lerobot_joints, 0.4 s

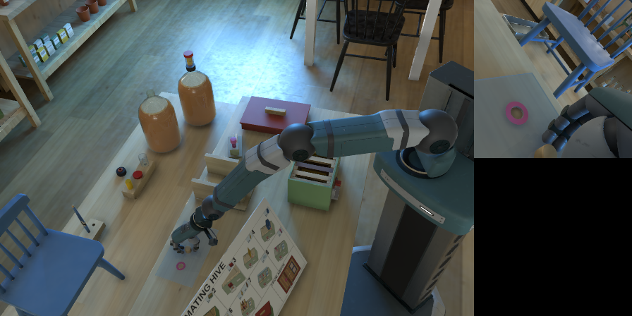R joints 32 84 58 1 0, 664 -364 818, 0 0 -100, 85 -53 0, 28, tips 15 24 125, 21 66 126, 4 67 125. Torso joints 796. Base. Camera 852 394 2065, -33 -59 -74, -82 56 -8
{"j1.pos": 32.3, "j2.pos": 83.7, "j3.pos": 57.8, "j4.pos": 1.4, "j5.pos": -0.1, "grip.pos": 29, "thumb_x.pos": 15.3, "thumb_y.pos": 24.3, "thumb_z.pos": 124.7, "index_x.pos": 21.0, "index_y.pos": 66.5, "index_z.pos": 125.5, "middle_x.pos": 4.1, "middle_y.pos": 67.3, "middle_z.pos": 125.3, "t1.pos": 796.4, "forward.pos": 0.0, "left.pos": 0.0, "turn_left.pos": 0.0}

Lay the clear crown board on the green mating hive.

{"j1.pos": 32.3, "j2.pos": 83.7, "j3.pos": 57.8, "j4.pos": 1.4, "j5.pos": -0.1, "grip.pos": 2, "thumb_x.pos": 15.3, "thumb_y.pos": 32.2, "thumb_z.pos": 124.7, "index_x.pos": 21.0, "index_y.pos": 56.6, "index_z.pos": 125.6, "middle_x.pos": 4.1, "middle_y.pos": 59.3, "middle_z.pos": 125.4, "t1.pos": 796.3, "forward.pos": 0.0, "left.pos": 0.0, "turn_left.pos": 0.0}
